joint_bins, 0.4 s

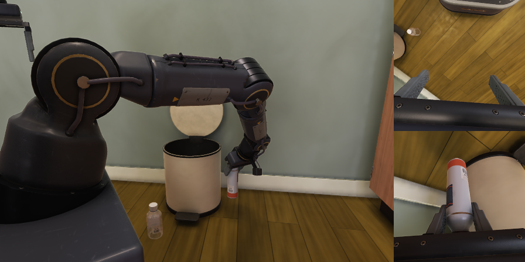R joints 87 74 39 48 -3 36 -87, 372 -731 179, 62 -2 -79, 3 100 0, 41. L joints -44 39 -4 69 -12 85 43, 441 -64 622, 0 0 -100, 0 100 0, 110. Torso joints 23. Camera -346 -179 588, 85 -47 -26, -49 -87 -2

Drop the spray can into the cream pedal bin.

130 109 125 145 129 127 138 72 128 128 128 128 128 128 128 255 128
